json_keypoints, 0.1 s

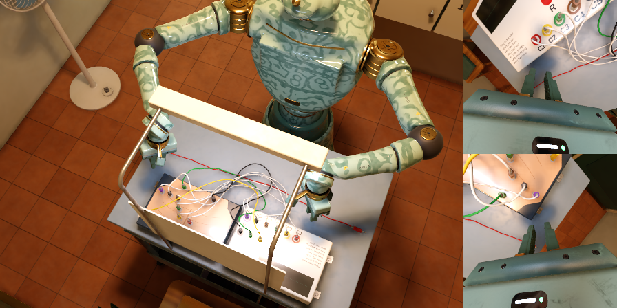R 608 -300 142, 25 -10 -96, 72 -65 26, 19. L 565 221 153, 23 9 -97, -75 -62 -23, 19. Base. Camera 989 226 1429, -36 -22 -91, -43 90 -5
{"right": {"points": [577.5, -287.6, 257.7, 593.7, -286.8, 137.2, 621.9, -312.4, 147.2]}, "left": {"points": [537.4, 210.2, 269.8, 550.0, 208.7, 148.8, 579.3, 233.3, 158.0]}, "base": [0.0, 0.0, 0.000]}

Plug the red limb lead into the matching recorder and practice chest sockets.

{"right": {"points": [565.8, -276.6, 251.6, 568.4, -294.9, 131.4, 600.6, -315.0, 141.6]}, "left": {"points": [533.0, 217.6, 261.3, 531.9, 236.3, 141.1, 564.9, 255.8, 150.3]}, "base": [-0.1, 0.0, 0.000]}
